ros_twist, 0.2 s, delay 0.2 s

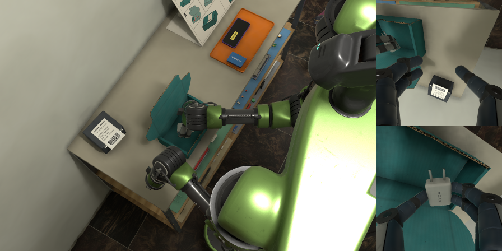R 447 -51 899, 18 22 -96, -51 86 10, 33, tips 0 -25 145, 12 25 146, -12 25 146. L 410 149 982, 27 -30 -91, 7 95 -30, 53, tips 0 35 145, 12 -35 146, -12 -34 147. Base. Camera 83 360 2325, 23 -28 -93, -84 -54 -5

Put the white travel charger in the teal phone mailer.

right_twist: {linear: {x: -0.001, y: -0.002, z: -0.088}, angular: {x: -0.11, y: 0.02, z: 0.04}}
right_gripper: {position: 0.018}
right_thumb: {thumb_x: 0.000, thumb_y: 0.000, thumb_z: 0.000}
right_index: {index_x: 0.000, index_y: 0.000, index_z: 0.000}
right_middle: {middle_x: 0.000, middle_y: 0.000, middle_z: 0.000}
left_twist: {linear: {x: 0.000, y: 0.000, z: 0.000}, angular: {x: 0.00, y: 0.00, z: 0.00}}
left_gripper: {position: 0.053}
left_thumb: {thumb_x: 0.000, thumb_y: 0.000, thumb_z: 0.000}
left_index: {index_x: 0.000, index_y: 0.000, index_z: 0.000}
left_middle: {middle_x: 0.000, middle_y: 0.000, middle_z: 0.000}
cmd_vel: {linear: {x: 0.000, y: 0.000}, angular: {z: 0.00}}
